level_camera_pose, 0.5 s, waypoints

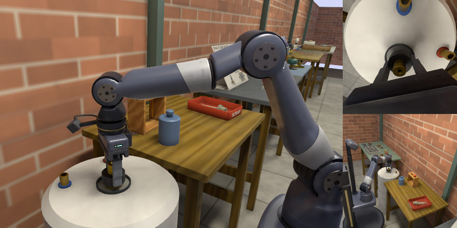R -129 373 568, 1 100 0, -45 1 89, 57. Base. Camera 402, 2 34 94, 100 -5 0
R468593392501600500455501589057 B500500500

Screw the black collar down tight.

R468594392500600500553500585047
